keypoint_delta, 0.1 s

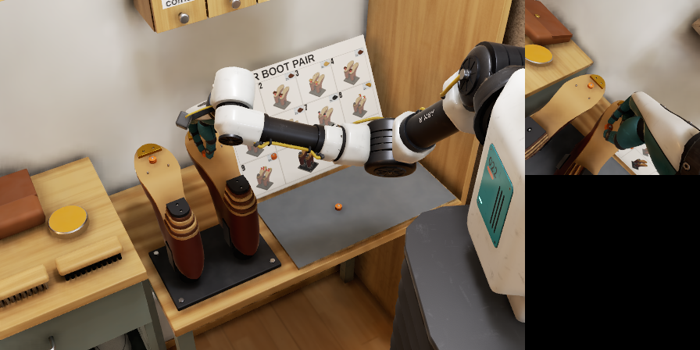R -158 899 1053, 0 100 -1, -63 1 78, 4, tips 15 34 125, 15 60 126, 7 44 68, -10 41 60, -21 40 54. Base. Camera 1912, -3 68 73, 100 4 0

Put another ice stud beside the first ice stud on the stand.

R440498498497500505502500498t501508498i501492498m500500500r500500500l500500500 B500500500
